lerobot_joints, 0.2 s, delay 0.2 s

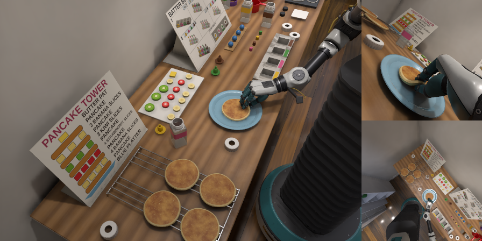R joints -41 23 105 -81 -29 112, 301 -345 889, 52 -23 -82, 75 -33 57, 1, tips 15 35 126, 23 51 126, 6 51 127, -10 40 64, -22 39 58. Torso joints 455. Base. Camera 902 197 1760, -31 -55 -77, -85 53 -4
{"j1.pos": -40.9, "j2.pos": 22.9, "j3.pos": 105.3, "j4.pos": -81.2, "j5.pos": -29.5, "j6.pos": 112.3, "grip.pos": 1, "thumb_x.pos": 14.5, "thumb_y.pos": 35.1, "thumb_z.pos": 125.8, "index_x.pos": 23.4, "index_y.pos": 51.0, "index_z.pos": 125.9, "middle_x.pos": 6.3, "middle_y.pos": 51.3, "middle_z.pos": 126.5, "ring_x.pos": -10.0, "ring_y.pos": 40.0, "ring_z.pos": 64.0, "little_x.pos": -21.7, "little_y.pos": 39.0, "little_z.pos": 58.0, "t1.pos": 455.1, "forward.pos": 0.0, "left.pos": 0.0, "turn_left.pos": 0.0}

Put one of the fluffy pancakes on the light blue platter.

{"j1.pos": -40.9, "j2.pos": 23.0, "j3.pos": 105.3, "j4.pos": -81.1, "j5.pos": -29.5, "j6.pos": 112.2, "grip.pos": 24, "thumb_x.pos": 14.9, "thumb_y.pos": 26.9, "thumb_z.pos": 124.4, "index_x.pos": 23.0, "index_y.pos": 64.4, "index_z.pos": 124.8, "middle_x.pos": 6.3, "middle_y.pos": 66.4, "middle_z.pos": 125.4, "ring_x.pos": -9.9, "ring_y.pos": 39.9, "ring_z.pos": 65.5, "little_x.pos": -21.1, "little_y.pos": 39.0, "little_z.pos": 59.5, "t1.pos": 455.1, "forward.pos": -0.2, "left.pos": 0.0, "turn_left.pos": 0.0}
